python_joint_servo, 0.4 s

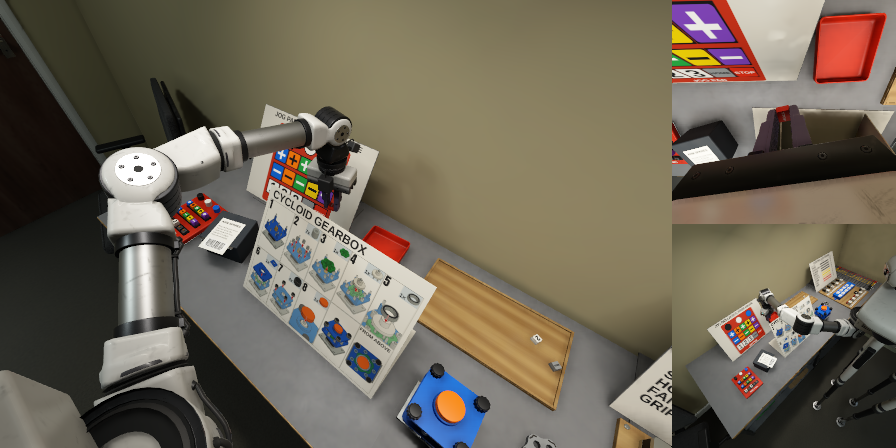R joints -64 110 102 82 67 82 -29, 777 232 173, 0 -1 -100, 26 -97 1, 17. Torso joints 683. Base. Camera 335 -131 727, 53 42 -74, 64 -77 2
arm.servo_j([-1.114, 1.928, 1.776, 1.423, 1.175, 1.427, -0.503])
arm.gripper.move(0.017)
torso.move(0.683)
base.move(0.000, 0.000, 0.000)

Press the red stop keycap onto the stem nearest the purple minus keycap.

arm.servo_j([-1.113, 1.929, 1.776, 1.424, 1.175, 1.427, -0.505])
arm.gripper.move(0.009)
base.move(0.000, 0.023, 0.000)
